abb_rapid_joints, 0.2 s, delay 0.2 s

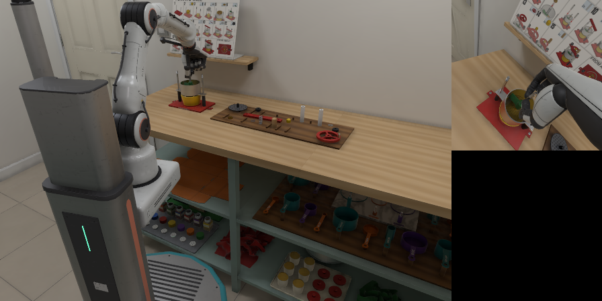R joints -2 24 86 -2 37 -13, 777 66 1009, 2 9 -100, 100 3 2, 0, tips 25 52 154, 27 78 156, 9 64 89, -15 61 79, -31 59 72. Torso joints 468. Base. Camera -795 -582 1495, 84 25 -48, 27 -96 -3
MoveAbsJ [-1.7,23.9,85.7,-2.1,37.4,-13.0], vmax, fine, tool0;
g_MoveTo 0.0;
Set_thumb [25.4,52.1,154.3];
Set_index [26.7,77.9,156.4];
Set_middle [9.1,64.1,88.6];
Set_ring [-14.6,61.0,79.0];
Set_little [-31.2,59.4,71.9];
Set_torso [468.1];
Set_base [0.0,0.0,0.0];

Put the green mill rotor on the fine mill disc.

MoveAbsJ [-1.7,24.1,86.3,-1.6,36.4,-13.0], vmax, fine, tool0;
g_MoveTo 0.4;
Set_thumb [26.8,57.8,152.3];
Set_index [27.5,72.8,153.8];
Set_middle [9.1,63.4,89.4];
Set_ring [-15.0,61.5,78.6];
Set_little [-30.5,59.3,71.9];
